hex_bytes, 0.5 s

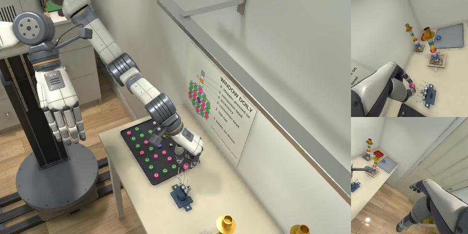R -215 601 523, 0 100 0, 47 0 -88, 96, tips 15 -12 123, 21 106 124, 4 106 125, -13 107 122, -28 104 102. L 85 875 590, -3 100 -8, -96 0 28, 5, tips 15 -33 124, 16 -60 125, 7 -45 63, -10 -42 56, -22 -42 51. Camera 1095, 4 74 67, 100 -6 0

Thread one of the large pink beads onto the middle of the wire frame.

8018008008008008000008008008008008008008008008008008008008008008007B57F8B31800800800FFF800800800800800800800800800800800800800800800
